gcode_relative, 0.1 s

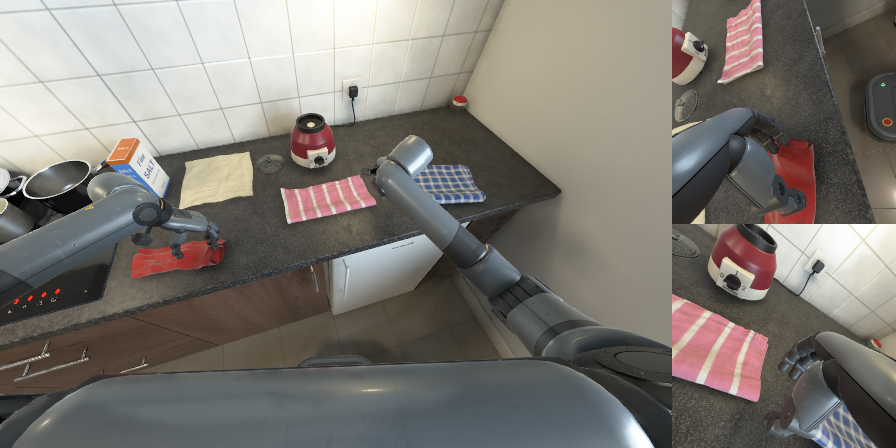R 613 -156 1001, -1 0 -100, 100 -1 -1, 55, tips 16 11 124, 27 82 124, 6 83 125, -16 83 121. L 429 361 974, -23 29 -93, -59 72 36, 60, tips 16 -8 123, 27 -85 124, 6 -85 124, -16 -85 121. Base. Head -2 55. Camera 122 -2 1511, 57 -2 -82, -3 -100 0

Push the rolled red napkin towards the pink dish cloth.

T1 G91 G1 X0.0 Y0.0 Z0.0 A0.0 B0.0 C0.0 S55.0
T2 G91 G1 X0.0 Y0.0 Z0.0 A0.0 B0.0 C0.0 S60.6
